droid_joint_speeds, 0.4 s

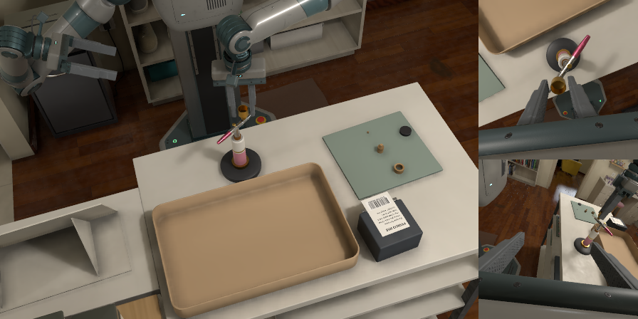R joints 8 55 37 132 -49 92 -41, 347 -301 1155, 13 89 -44, 97 -4 22, 128. L joints 111 17 -99 95 -70 86 62, 579 11 1095, 0 0 -100, -25 -97 0, 38. Torso joints 705. Base. Camera 1557 -156 2189, -60 9 -80, 24 97 -8

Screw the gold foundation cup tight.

[0.00, 0.00, 0.00, 0.00, 0.00, 0.00, 0.00, 0.00, 0.15, -0.03, -0.22, 0.00, 0.15, -0.18, 1.88, 0.71, 0.000, 0.000, 0.000, 0.000]
